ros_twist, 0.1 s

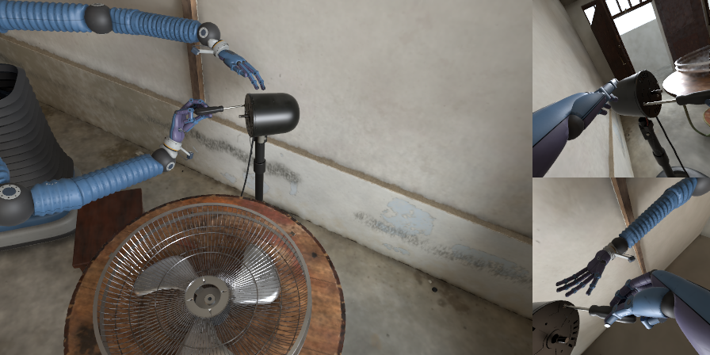R 905 -429 824, 83 -24 51, -9 83 55, 17, tips 16 27 144, 23 56 142, 7 61 142, -9 36 58. L 1037 -331 828, 2 -53 -85, -69 61 -40, 5, tips 62 -120 84, 26 -137 132, -5 -143 138, -21 -132 135. Camera 765 -1476 1616, 23 65 -73, 96 -29 5

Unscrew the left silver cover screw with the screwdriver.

right_twist: {linear: {x: -0.020, y: 0.000, z: 0.008}, angular: {x: 0.18, y: -0.04, z: 0.00}}
right_gripper: {position: 0.002}
right_thumb: {thumb_x: 0.000, thumb_y: 0.000, thumb_z: 0.000}
right_index: {index_x: 0.000, index_y: 0.000, index_z: 0.000}
right_middle: {middle_x: 0.000, middle_y: 0.000, middle_z: 0.000}
right_ring: {ring_x: 0.000, ring_y: 0.000, ring_z: 0.000}
left_twist: {linear: {x: 0.002, y: 0.004, z: -0.001}, angular: {x: 0.00, y: 0.00, z: 0.00}}
left_gripper: {position: 0.005}
left_thumb: {thumb_x: 0.000, thumb_y: 0.000, thumb_z: 0.000}
left_index: {index_x: 0.000, index_y: 0.000, index_z: 0.000}
left_middle: {middle_x: 0.000, middle_y: 0.000, middle_z: 0.000}
left_ring: {ring_x: 0.000, ring_y: 0.000, ring_z: 0.000}
